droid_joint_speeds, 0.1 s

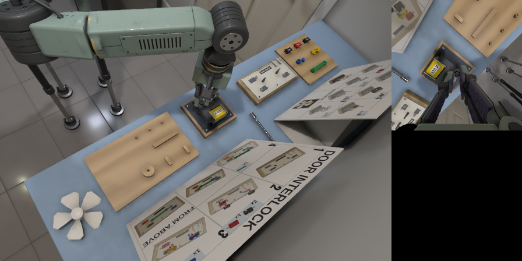R joints 3 111 -89 75 -70 96 111, 703 346 95, 0 0 -100, -63 -78 0, 12. Torso joints 591. Camera 979 96 642, -32 31 -90, 42 89 16

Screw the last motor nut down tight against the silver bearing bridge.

[0.00, -0.12, 0.16, 0.02, -0.14, 0.11, -1.96, 0.90, 0.000]
